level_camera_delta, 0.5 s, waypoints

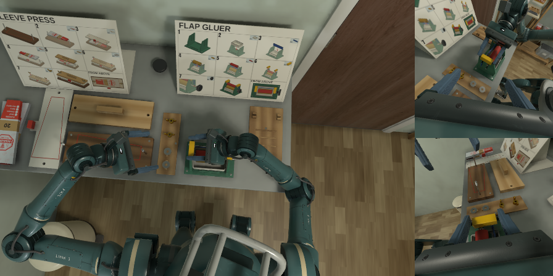R -47 1001 207, -83 55 7, 8 -1 100, 60. L -174 916 180, 73 65 22, 28 0 -96, 100. Base. Camera 1122, 1 97 23, 100 -1 0

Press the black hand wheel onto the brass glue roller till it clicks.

R508438448500500500538 L497527585502473498471 B500500500
